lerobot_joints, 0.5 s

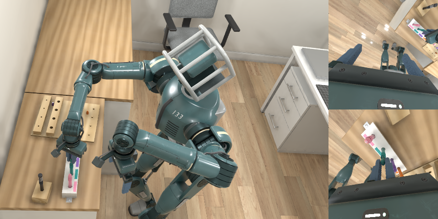R joints 91 16 -95 78 -88 86 -162, 510 -38 154, 0 0 -100, 69 -72 0, 12. L joints 148 39 -125 84 -49 102 -144, 439 254 451, 0 0 -100, 0 -100 0, 110. Torso joints 403. Base. Camera 735 791 1428, -41 -55 -72, -89 42 19
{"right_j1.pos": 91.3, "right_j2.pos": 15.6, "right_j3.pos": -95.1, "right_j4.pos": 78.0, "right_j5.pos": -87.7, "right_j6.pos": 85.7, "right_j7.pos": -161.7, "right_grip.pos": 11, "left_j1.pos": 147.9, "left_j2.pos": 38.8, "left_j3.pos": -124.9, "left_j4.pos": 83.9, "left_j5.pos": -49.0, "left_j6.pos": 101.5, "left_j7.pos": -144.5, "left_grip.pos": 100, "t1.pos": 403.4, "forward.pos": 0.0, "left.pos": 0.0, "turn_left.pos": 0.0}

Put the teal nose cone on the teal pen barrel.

{"right_j1.pos": 90.7, "right_j2.pos": 15.5, "right_j3.pos": -95.4, "right_j4.pos": 77.7, "right_j5.pos": -88.1, "right_j6.pos": 85.1, "right_j7.pos": -161.9, "right_grip.pos": 0, "left_j1.pos": 147.9, "left_j2.pos": 38.8, "left_j3.pos": -124.9, "left_j4.pos": 83.9, "left_j5.pos": -49.0, "left_j6.pos": 101.5, "left_j7.pos": -144.5, "left_grip.pos": 100, "t1.pos": 403.4, "forward.pos": -0.2, "left.pos": -0.2, "turn_left.pos": 0.0}
